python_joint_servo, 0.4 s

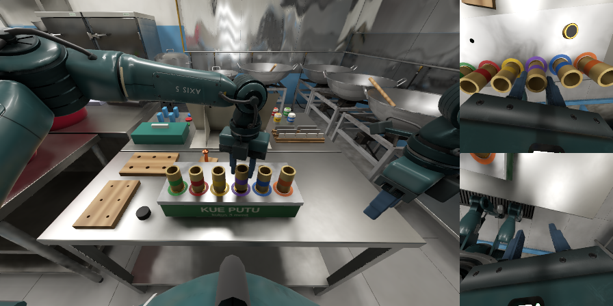R joints 106 80 -83 134 -72 104 -150, 296 -301 195, -1 0 -100, 44 -90 0, 50. L joints 114 9 -105 91 -67 79 -120, 418 -29 167, 0 0 -100, -30 -95 0, 37. Torso joints 307. Base. Head 1 38. Camera 116 1 468, 79 1 -62, 1 -100 0
right.servo_j([1.848, 1.394, -1.455, 2.337, -1.257, 1.820, -2.611])
right.gripper.move(0.050)
left.servo_j([1.986, 0.150, -1.828, 1.595, -1.163, 1.385, -2.095])
left.gripper.move(0.037)
torso.move(0.307)
base.move(0.000, 0.000, 0.000)
head.move(0.013, 0.664)

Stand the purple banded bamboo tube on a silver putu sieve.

right.servo_j([1.848, 1.392, -1.456, 2.336, -1.258, 1.820, -2.611])
left.servo_j([1.956, 0.150, -1.821, 1.598, -1.193, 1.390, -2.234])
left.gripper.move(0.000)
